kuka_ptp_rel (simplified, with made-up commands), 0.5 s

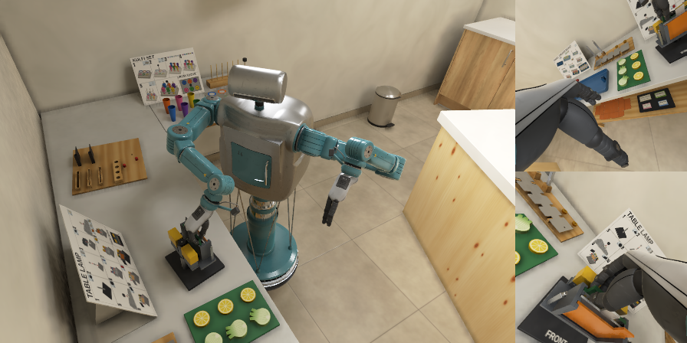R joints 105 -7 -96 67 62 -93 95, 574 46 190, 0 -7 -100, 93 -38 2, 3, tips 15 36 124, 24 54 125, 6 55 125. L joints 132 110 -81 136 95 -93 27, 309 420 302, 0 0 -100, -100 0 0, 96, tips 15 12 123, 21 -106 124, 4 -106 125. Torso joints 285. Base. Camera 1105 562 1129, -66 -36 -66, -50 87 3

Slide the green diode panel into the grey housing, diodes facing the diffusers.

R: PTP_REL {A1 1.46, A2 0.57, A3 1.41, A4 0.65, A5 0.58, A6 -1.05, A7 -0.51}
R: GRIP(10.9)
R: SET_thumb({thumb_x -0.1, thumb_y -11.1, thumb_z 2.5})
R: SET_index({index_x 1.2, index_y 6.8, index_z 0.4})
R: SET_middle({middle_x 0.1, middle_y 7.5, middle_z 1.5})
